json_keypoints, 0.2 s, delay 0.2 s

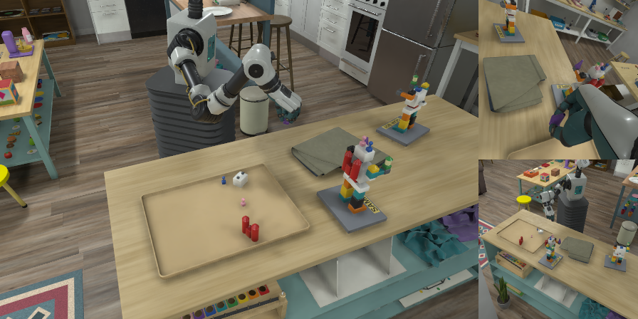R 538 -451 260, -7 18 -98, 100 4 -7, 5, tips 15 34 124, 15 63 125, 7 45 63, -10 42 56, -22 41 51. Base. Camera 686 -1400 833, -25 75 -62, 95 31 -1
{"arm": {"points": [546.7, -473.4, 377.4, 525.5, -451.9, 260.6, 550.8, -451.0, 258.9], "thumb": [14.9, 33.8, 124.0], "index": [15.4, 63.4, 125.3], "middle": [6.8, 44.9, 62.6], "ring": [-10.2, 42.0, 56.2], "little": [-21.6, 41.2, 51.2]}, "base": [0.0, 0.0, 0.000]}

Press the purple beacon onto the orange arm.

{"arm": {"points": [546.5, -469.8, 382.3, 527.0, -449.0, 265.3, 546.9, -447.6, 263.9], "thumb": [16.1, 47.1, 119.6], "index": [17.5, 49.3, 121.1], "middle": [6.8, 44.9, 62.5], "ring": [-10.4, 42.2, 56.0], "little": [-21.2, 41.2, 51.1]}, "base": [0.2, 0.0, 0.000]}
